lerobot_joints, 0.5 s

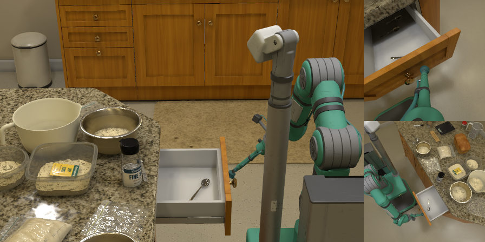R joints -5 -5 50 101 54 50 48, 500 230 23, 14 65 -75, 94 -33 -11, 40. Torso joints 446. Camera -1239 368 1262, 86 1 -50, 0 -100 -1
{"j1.pos": -4.6, "j2.pos": -5.3, "j3.pos": 50.1, "j4.pos": 101.0, "j5.pos": 54.4, "j6.pos": 50.3, "j7.pos": 47.8, "grip.pos": 100, "t1.pos": 445.9}

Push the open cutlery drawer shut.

{"j1.pos": -21.7, "j2.pos": -1.4, "j3.pos": 49.3, "j4.pos": 96.0, "j5.pos": 65.5, "j6.pos": 40.3, "j7.pos": 58.1, "grip.pos": 100, "t1.pos": 445.9}
